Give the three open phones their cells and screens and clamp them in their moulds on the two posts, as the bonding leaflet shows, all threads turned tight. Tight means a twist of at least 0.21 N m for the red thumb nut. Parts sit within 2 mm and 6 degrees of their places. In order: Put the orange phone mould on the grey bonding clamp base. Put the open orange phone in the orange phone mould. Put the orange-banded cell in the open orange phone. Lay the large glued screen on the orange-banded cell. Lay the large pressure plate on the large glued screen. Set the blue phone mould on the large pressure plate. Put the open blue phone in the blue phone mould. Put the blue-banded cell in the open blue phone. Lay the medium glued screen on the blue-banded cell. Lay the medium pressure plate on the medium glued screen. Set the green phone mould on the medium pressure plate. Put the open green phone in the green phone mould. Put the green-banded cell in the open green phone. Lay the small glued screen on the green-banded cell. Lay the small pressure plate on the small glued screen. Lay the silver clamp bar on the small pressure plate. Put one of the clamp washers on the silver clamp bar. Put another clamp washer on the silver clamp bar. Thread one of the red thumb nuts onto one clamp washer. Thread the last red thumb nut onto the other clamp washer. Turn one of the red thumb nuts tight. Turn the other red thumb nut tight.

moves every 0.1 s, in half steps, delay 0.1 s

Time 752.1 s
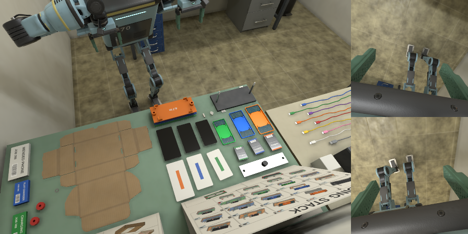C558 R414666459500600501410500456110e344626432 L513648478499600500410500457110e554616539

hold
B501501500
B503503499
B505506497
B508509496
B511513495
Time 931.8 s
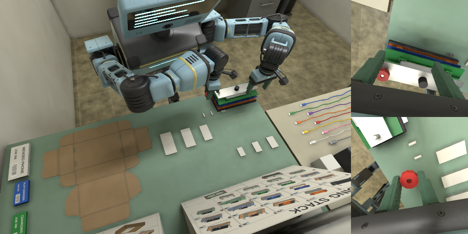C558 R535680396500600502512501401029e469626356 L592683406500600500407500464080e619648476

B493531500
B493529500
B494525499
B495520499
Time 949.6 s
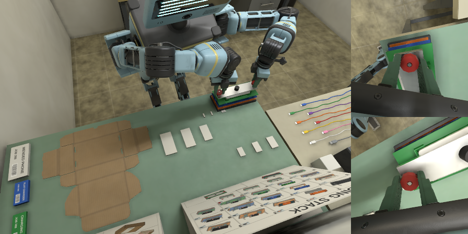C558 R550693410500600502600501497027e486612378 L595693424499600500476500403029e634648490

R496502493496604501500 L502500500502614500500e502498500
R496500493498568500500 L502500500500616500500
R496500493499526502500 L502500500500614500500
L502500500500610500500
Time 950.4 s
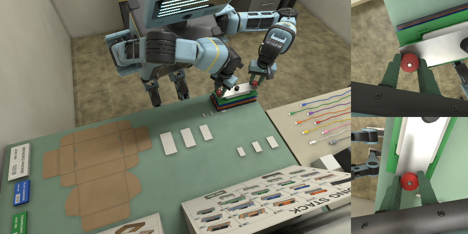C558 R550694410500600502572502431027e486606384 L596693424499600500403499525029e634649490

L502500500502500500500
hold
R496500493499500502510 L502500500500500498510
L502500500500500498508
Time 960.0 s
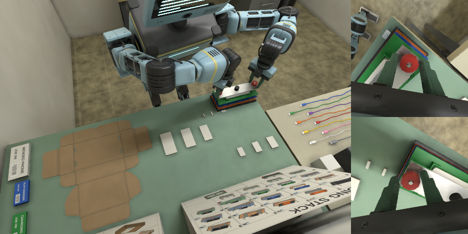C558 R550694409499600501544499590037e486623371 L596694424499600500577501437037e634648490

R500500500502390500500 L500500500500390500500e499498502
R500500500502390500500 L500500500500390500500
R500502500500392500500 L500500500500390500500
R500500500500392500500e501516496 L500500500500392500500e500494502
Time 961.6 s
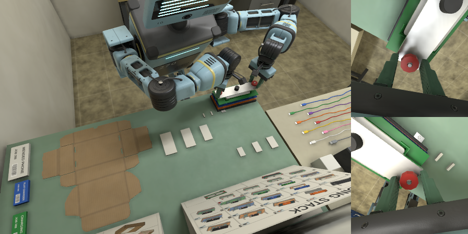C558 R550694409499600501472501404037e487641366 L596693424499600500443499582037e634646490

R500500502500452500500e500500500
R500500500500480500500
R500500500
L500500500500500500494
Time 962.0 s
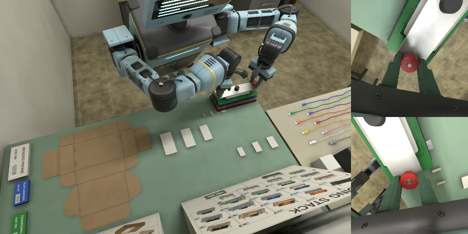C558 R550694409499600501511501401028e487642366 L596693424499600500443499582028e634646490

R500500500500532500494
R500500500500578500500
R500500500498606500500
R500500498498614500500e499478504
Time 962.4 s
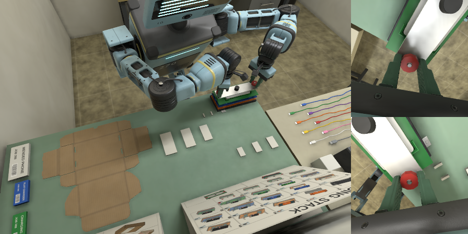C558 R550694409499600501483501401027e487641366 L596693424499600500443499582028e634646490

R500500498498614500500 L502500500500530500500e499492502
R500500498498614500500 L502500500500576500500
R500500498498616500500 L500500498500606500500
R500500498498614500500 L500500500500614500500
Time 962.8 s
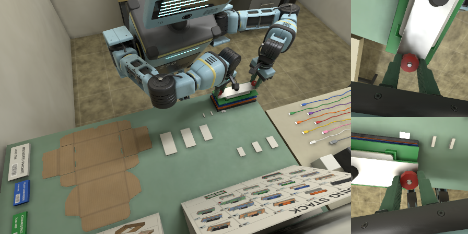C558 R550694409499600501414500449027e487637366 L596694424499600500467499594027e634645490

R500500498498614500500e497476505 L500500500500614500500
R497500497498614500500 L500500500500614500500
R497500497498614500500 L500500500500614500500e501502504
R497500497499614502500 L500500500500614500500
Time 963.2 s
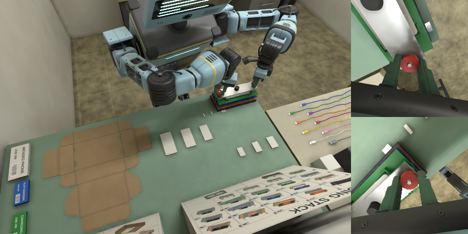C558 R550694409499600502405499532027e486633367 L596694424500600500550500586027e634647490

R497502497499616502500e500472510 L500500500500616500500
R497502497499616502500 L500500502500614500500
R497502497499614502500 L500500502500614500500
R497502497499614502500e499488504 L500500502502616500500e500498502
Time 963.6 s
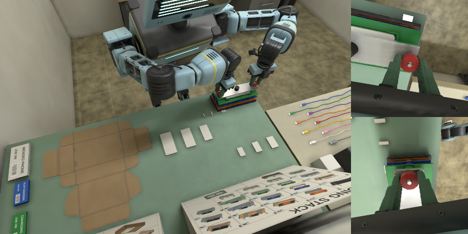C558 R550694409500600502464498593027e486627369 L596694424500600500598500518027e634647490

R497502497497614503500e500466516 L500500502502614500500
R497502497497614503500 L502500501502614500500
R497502497499614502500 L502500501500614500500
R497502497498616500500 L502500501500614500500e500500502
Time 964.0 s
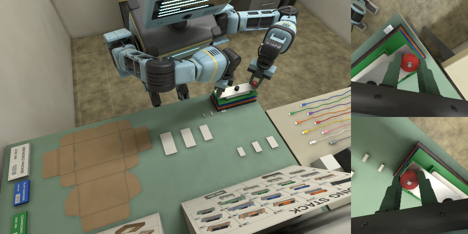C558 R550694409499600502547499588027e486621372 L595694424500600500577500436027e634648490

R497502497496616501500 L502500501502614500500
R497502497499614502500 L502500501502614500500
R497502497499614502500e503462530 L502500500502616500500
R497502497499614502500 L502500500500614500500
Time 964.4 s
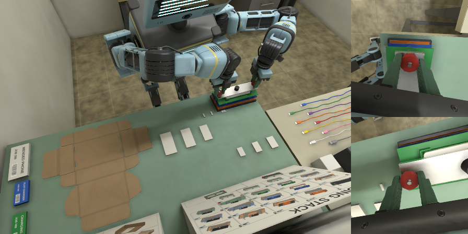C558 R550694409500600502598500520027e485615376 L595694424499600500501500400027e634648490

R497502497499612502500 L502500500500614500500e500498500
R497502497497606503500 L502500500500614500500
R497502497497578503500 L502500500500616500500
R499502496499534502500 L502500500500616500500
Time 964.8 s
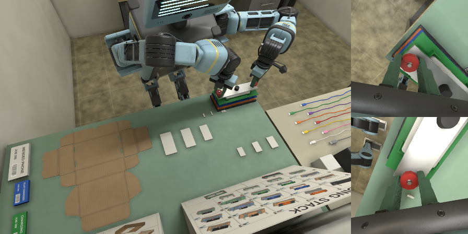C558 R550694409499600502581501441027e486606383 L595694424499600500425499434027e634649490

L501500498500612500500e500496498
R499502496498500500500 L501500498500606500500
L501500498500576500500
L501500498500534500500
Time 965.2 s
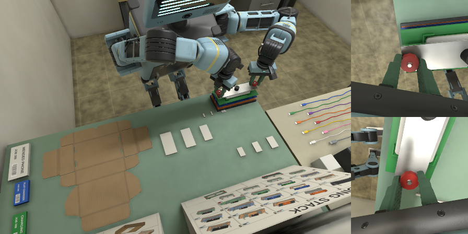C558 R550694409499600501571502429027e486605384 L596694424499600500401499513027e634649490

hold
hold
R499502496500500500510 L501500498500500500510
hold
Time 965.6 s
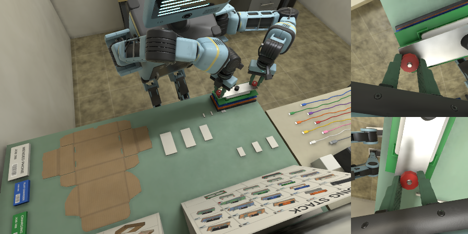C558 R550694409499600501571502429027e486605384 L596694424499600500404499528027e634649490

hold
R498500500498498500500
L499500502500488500500
L498500500500448500500
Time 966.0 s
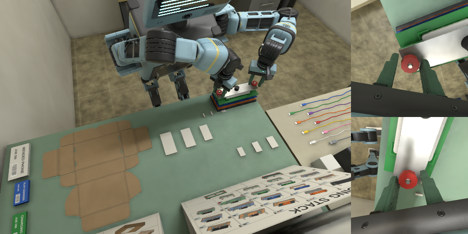C558 R550694409499600501570501429037e486605384 L596694424499600500404499528037e634649490

L500500500500410500500
L500500500500394500500e500494500
R502500500500490500500 L500500500500392500500
R500498502502450500500 L500500500500390500500
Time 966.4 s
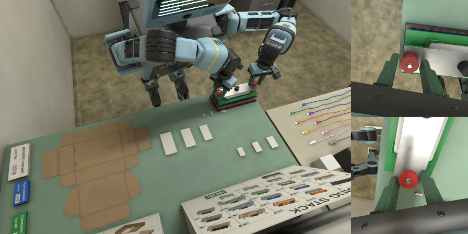C558 R550694409499600501571501429037e486605384 L596694424499600500404499472037e634649490

R500500502502410501500e496544458 L500500500500390500500
R500502500500394502500 L500500500500390500500e500494500
R502500500500392500500 L500500500500390500500
R500498500502392500500 L500500500500390500500
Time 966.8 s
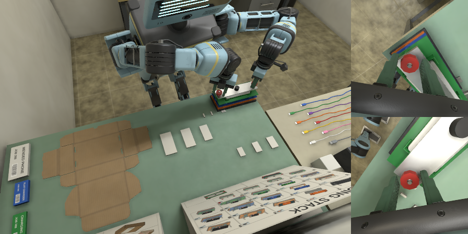C558 R550694409498600501598502478037e486612378 L596694424499600500456500410037e634649490

R498500500502390500500 L500500500500390500500
R500502500500392500500 L500500500500390500500e500494500
R500500502500392500500 L500500500500390500500
R500500502502392500500 L500500500500392500500
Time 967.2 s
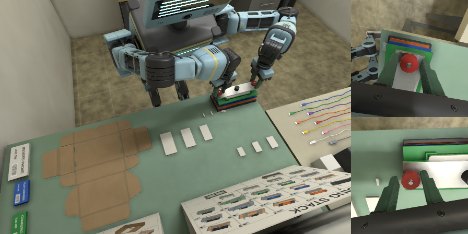C558 R550694409499600501582501557037e486619373 L596694424499600500538500407037e634648490

R500500500502392500500 L500500500500390500500e500496498
R500500500500390500500 L500500500500390500500
R500500500500392500500 L500500500500392498500
R500502502500392500500e501516496 L500500500500390500500e500494500
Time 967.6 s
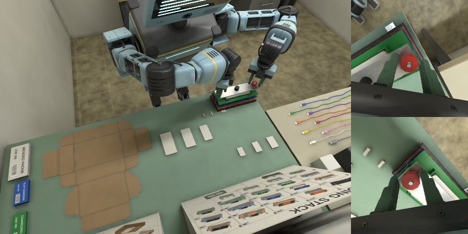C558 R550694409499600501514499599037e486626369 L596694424499600500594501465037e634647490

R500500500502392500500e500524492 L500500500500396500500
R500498500502392500500 L500500500500414500500
R500500500500392500500 L500500500500436500500
R500502500500392500500 L500500500500466500500
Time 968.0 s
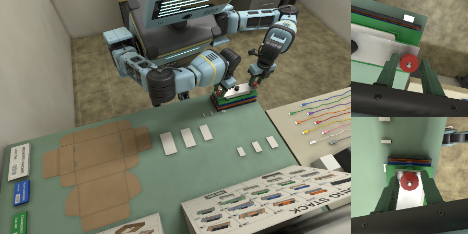C558 R550694409499600501437498577037e486631367 L596694424499600500592501539037e634647490

R500500502500390502500
R500500500500390500500
R500500500502392500500
R500500500500392500500
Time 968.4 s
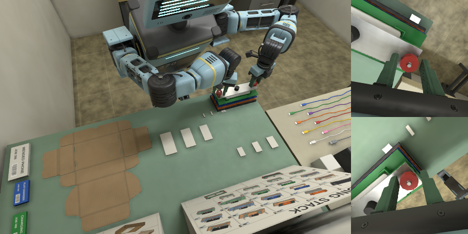C558 R550694409499600501400499506037e486636366 L596694424499600500585501553037e634647490

R500500500500396500500
R500500500500412500500e502508500
R500500500500438500463 L500500500500500500463
R500500500500468500500
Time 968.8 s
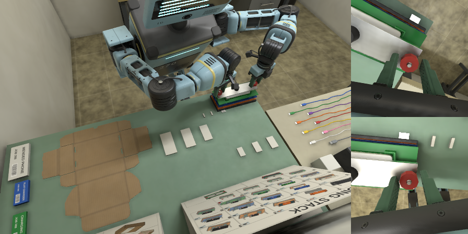C558 R550694409499600501423500436037e487640366 L596694424499600500585501552037e634647490

R500500500500490502500
hold
R500500498500510500500
R500502498500552500500
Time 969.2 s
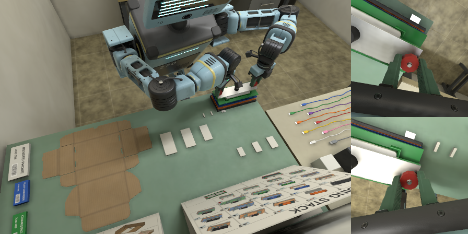C558 R550694409499600501434500425027e487640366 L596694424499600500585501552027e634647490

R500502498498592500500
R500502498498608500500e497478503
R500502498498612500500
R500502498498612500500
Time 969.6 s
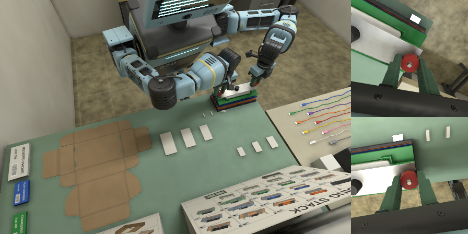C558 R550694409499600501404500472027e487638366 L596694424499600500585501552027e634647490

R497502497498612500500 L500500500500510500500
R497502497499612502500e499476506 L500500500500548500500
R497502497499612502500 L500500500500588500500
R497502497499612502500 L500500500500604500500
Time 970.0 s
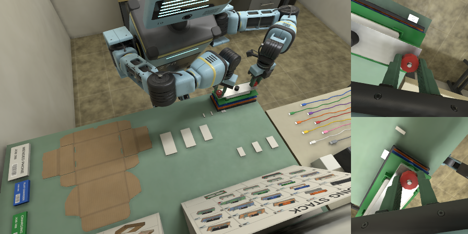C558 R550694409500600502415499553027e486634367 L596694424499600500592501539027e634647490

R497502497499612502500 L502500500500606500500
R497502497499610502500 L502500500500606500500e502500500
R497502497499610502500 L502500500500606500500
R495502497499612502500e499468513 L502500500500604500500
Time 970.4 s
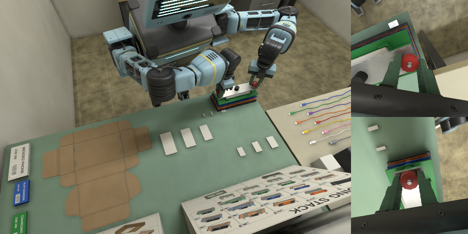C558 R550694409500600501482499598027e486629368 L595694424499600500592501461027e634648490

R496502499499612502500 L502500500500606500500
R496502499499612502500 L502500500500606500500e502498500
R496502499499606502500 L502500500500606500500
R498502499500586502500 L502500500500606500500
